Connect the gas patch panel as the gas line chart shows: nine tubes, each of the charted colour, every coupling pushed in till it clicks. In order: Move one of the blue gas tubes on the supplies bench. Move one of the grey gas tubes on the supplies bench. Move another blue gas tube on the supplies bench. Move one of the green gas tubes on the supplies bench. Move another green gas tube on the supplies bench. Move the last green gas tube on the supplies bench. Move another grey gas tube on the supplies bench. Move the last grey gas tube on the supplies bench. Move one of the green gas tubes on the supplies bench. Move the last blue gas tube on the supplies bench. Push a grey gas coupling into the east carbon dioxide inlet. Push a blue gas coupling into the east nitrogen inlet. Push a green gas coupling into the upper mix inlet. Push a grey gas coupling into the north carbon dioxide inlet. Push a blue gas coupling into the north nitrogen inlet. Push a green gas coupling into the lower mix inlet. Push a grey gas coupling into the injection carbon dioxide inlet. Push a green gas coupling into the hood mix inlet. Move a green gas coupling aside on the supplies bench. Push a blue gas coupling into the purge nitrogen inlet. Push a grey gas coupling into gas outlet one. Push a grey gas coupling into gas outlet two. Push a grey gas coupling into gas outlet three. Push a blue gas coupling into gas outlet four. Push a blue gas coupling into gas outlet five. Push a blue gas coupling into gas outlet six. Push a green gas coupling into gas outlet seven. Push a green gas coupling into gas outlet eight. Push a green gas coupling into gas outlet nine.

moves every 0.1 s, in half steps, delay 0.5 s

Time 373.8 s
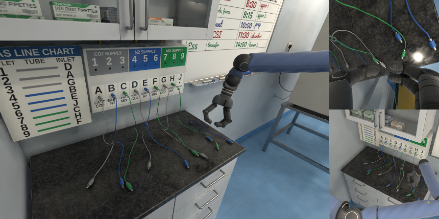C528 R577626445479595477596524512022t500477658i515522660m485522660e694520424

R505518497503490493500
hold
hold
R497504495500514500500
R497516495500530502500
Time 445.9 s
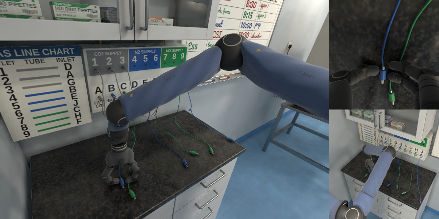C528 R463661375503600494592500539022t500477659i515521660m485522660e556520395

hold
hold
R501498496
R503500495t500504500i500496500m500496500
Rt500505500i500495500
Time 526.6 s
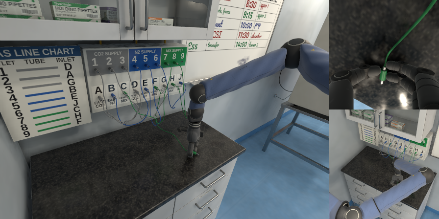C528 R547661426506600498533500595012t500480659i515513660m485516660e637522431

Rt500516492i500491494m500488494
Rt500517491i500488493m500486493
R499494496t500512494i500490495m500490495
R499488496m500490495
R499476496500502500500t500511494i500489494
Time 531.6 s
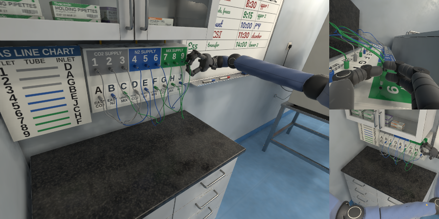C528 R534555491414499448507401491003t500485658i515507660m485513660e681556431

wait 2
R498496502
R498496509
R495496507
R491496504
R490496500
R491496498
R493496497
R494496499
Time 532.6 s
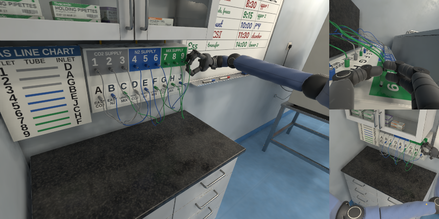C528 R533555493414499448507401491003t500485658i515507660m485514660e679555432

R494498501
R496498503
R499496504
R499496504t500515492i500487493m500486493
Rt500517490i500486491m500485492
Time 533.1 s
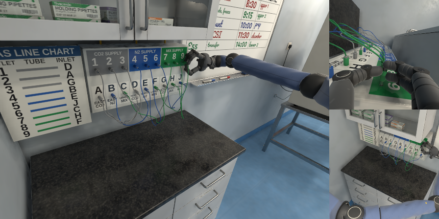C528 R531554494414499448507401491003t500485658i515507660m485514660e677555432

Rt500519488i500484490m500483490
hold
hold
hold
R500496498
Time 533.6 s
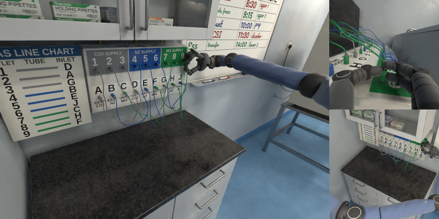C528 R531554495414499448507401491003t500485658i515507660m485513661e675555433

hold
hold
R498496500
R497496505
R493496507
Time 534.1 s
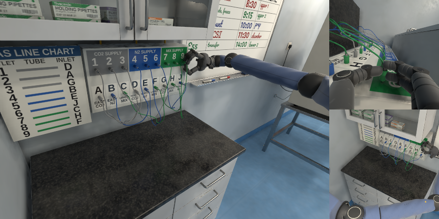C528 R531555495414499448507401491002t500485658i515506660m485513661e675554433

R492498512
R491498514
R489498517
hold
R490498512
hold
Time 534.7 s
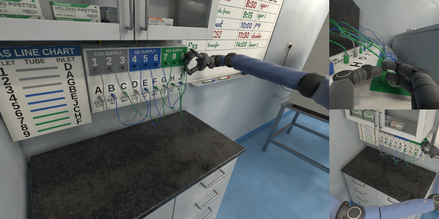C528 R531554496415499448507401491002t500485658i515506660m485513661e673554433

hold
hold
hold
R495496503t500516489i500487492m500486491
R496498503t500505495i500500497m500496496
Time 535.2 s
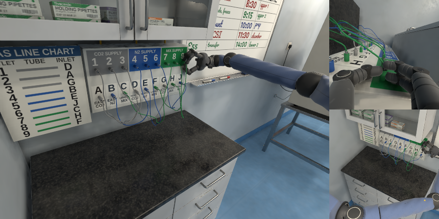C528 R530554497414499448507401491002t500485658i515506660m485513661e671554433

R498498500t500493501i500513500m500508499
Rt500488501i500517501m500512500
R500496500t500486502i500518502m500512500
R505492495t500492501i500512501m500507500
R516490497t500498500i500504500m500502500
R527492501
R544496503
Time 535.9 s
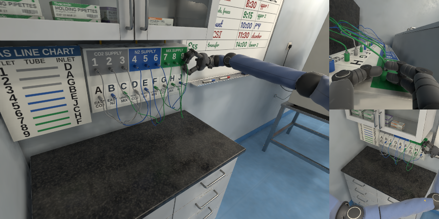C528 R530555498414499449506401491016t500480659i515516659m485520660e672554433

R559498498i500499500
R572496475
R579496447
R588496423
R590496410
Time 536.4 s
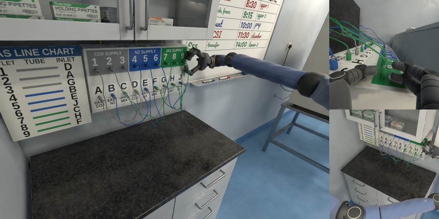C528 R535555499414499449507401491031t500473659i515527660m485526660e675554433

R582498412
R570498422e590508459
R551498440e565500466
R536498456
R517498474
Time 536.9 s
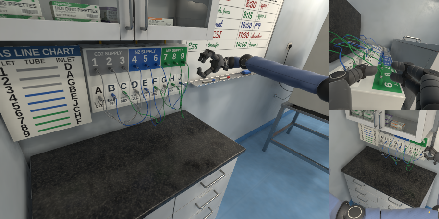C528 R556554486414499449506401491031t500473659i515526660m485526660e702557424

hold
R499498496
hold
hold
hold
